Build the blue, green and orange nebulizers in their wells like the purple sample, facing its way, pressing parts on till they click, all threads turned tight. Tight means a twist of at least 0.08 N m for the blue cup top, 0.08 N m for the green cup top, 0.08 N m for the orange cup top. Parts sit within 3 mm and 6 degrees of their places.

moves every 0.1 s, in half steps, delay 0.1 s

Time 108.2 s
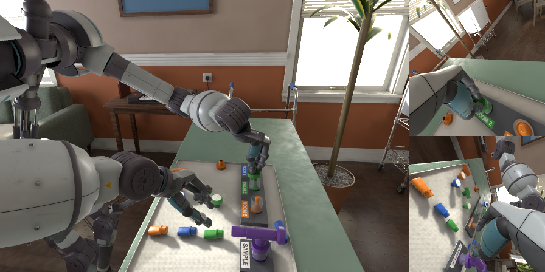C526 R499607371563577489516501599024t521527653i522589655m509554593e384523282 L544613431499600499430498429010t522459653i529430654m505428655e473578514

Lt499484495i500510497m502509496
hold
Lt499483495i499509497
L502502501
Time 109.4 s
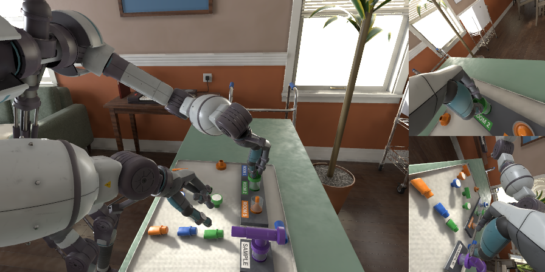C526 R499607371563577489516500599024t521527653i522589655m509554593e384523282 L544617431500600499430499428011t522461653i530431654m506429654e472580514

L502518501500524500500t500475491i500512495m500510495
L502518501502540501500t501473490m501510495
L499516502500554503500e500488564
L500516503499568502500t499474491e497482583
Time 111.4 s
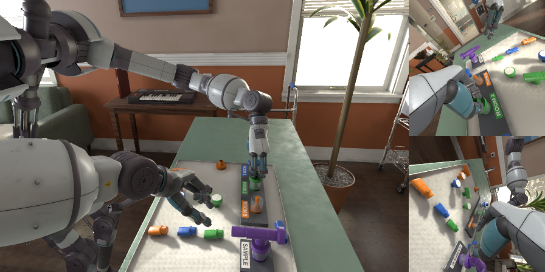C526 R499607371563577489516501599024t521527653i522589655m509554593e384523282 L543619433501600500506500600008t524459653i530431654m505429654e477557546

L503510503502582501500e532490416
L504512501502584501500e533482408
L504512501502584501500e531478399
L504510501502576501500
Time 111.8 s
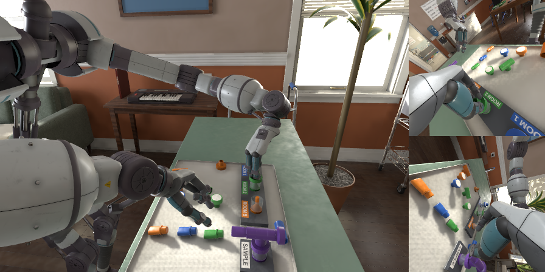C526 R499607371563577489516501599024t521527653i522589655m509554593e384523282 L544619433502600499561500579008t524459653i530431654m505429654e483555531

L503510500503554500500t499476491
L501510498504536501500e515480450
L502510501503530500500e513480459
L503510500503528500500e509486461
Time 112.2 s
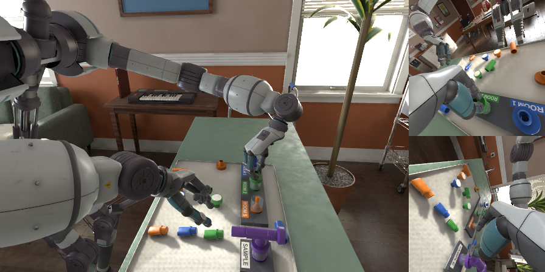C526 R499607371563577489516501599024t521527653i522589655m509554593e384523282 L544619433501600499585499552008t524459653i530431654m505429654e487551517

L503510500502528501500e506492461
L501510498502528501500
L503510500501526498500
L503510500501520498500
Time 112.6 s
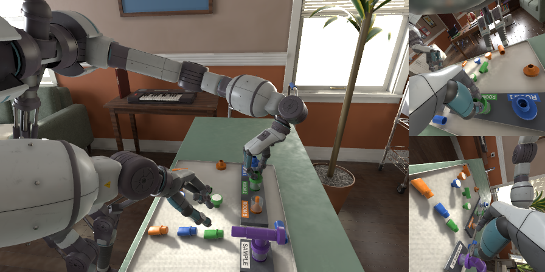C526 R499607371563577489516501599024t521527653i522589655m509554593e384523282 L544619433501600499594500535008t524459653i530431654m504429654e488549510

L501510498502512501500
hold
hold
L500510500501500498500t499477492m502511495
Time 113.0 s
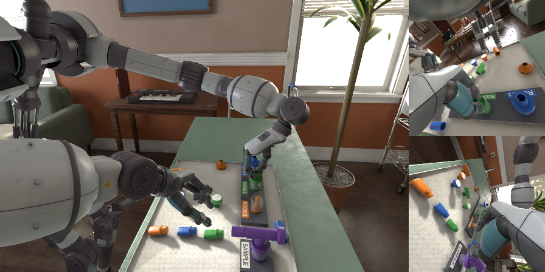C526 R499607371563577489516501599024t521527653i522589655m509554593e384523282 L544619433501600499596500528008t524459653i530431654m504429654e488548506

hold
hold
L503510500
L503508500t499486495i500509496m501507497
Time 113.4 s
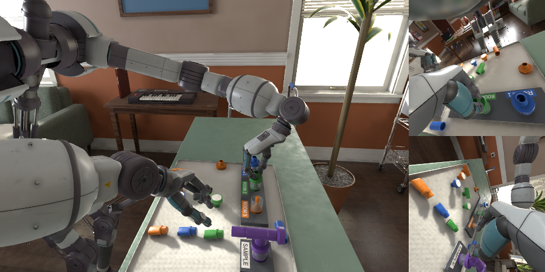C526 R499607371563577489516501599024t521527653i522589655m509554593e384523282 L544619433501600500596499528009t524459653i530431654m505429654e488548507

L503506500t500498499i500502499m500501499
L500502500t500501500i500499500m500499500
L500500500
L502498501500496500500i499499500m500499500
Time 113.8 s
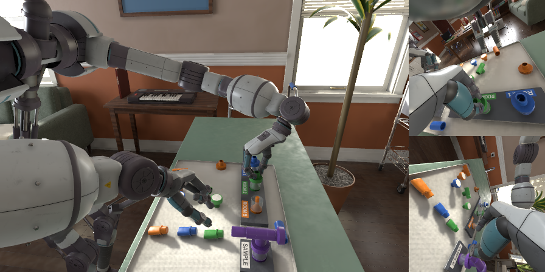C526 R499607371563577489516500599024t521527653i522589655m509554593e384523282 L544619433501600500596499528012t524461653i530429654m505428654e489548507

L500498500499486502500t500501500m500499500
L500498500499472502500t500503500i500496500m500496500
L499500502500456500500t499508500i500489500m500490500
L500498500500442500500t498507500i500488500m501490500e490512569
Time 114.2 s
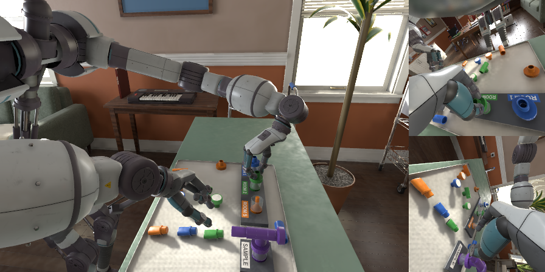C526 R499607371563577490516500599024t521527653i522589655m509554593e384523282 L544618433501600500591499541017t524463653i530427654m505424654e488549510

L497500500500430500500t498503500i500492500m501494500
L497500500497422500500t498499500i500498501m501499500
L496502502497418500500t499498500m500501500e471522603
L497500500497418500500
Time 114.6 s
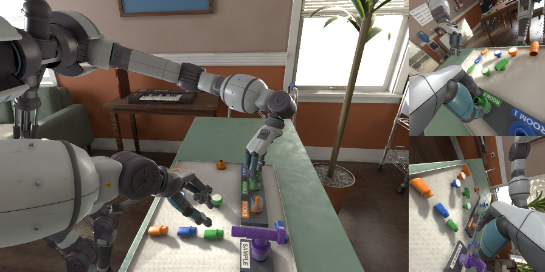C526 R499607371563577490516500599024t521527653i522589655m509554593e384523282 L544618433501600501559499581030t522468653i530417655m506417654e485552526

L497498497498418499500
L497500497497418497500e470502584
L497500497497420497500
L497500497496424499500
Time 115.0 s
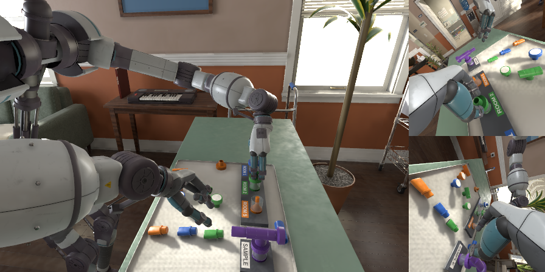C526 R499607371563577490516500599024t521527653i522589655m509554593e384523282 L544618433500600501504499600029t522467653i530418655m506417654e479554544

L497500497497428500500e479504545
L498500499498432499500
L500500497498432499500
L499500494500432497500
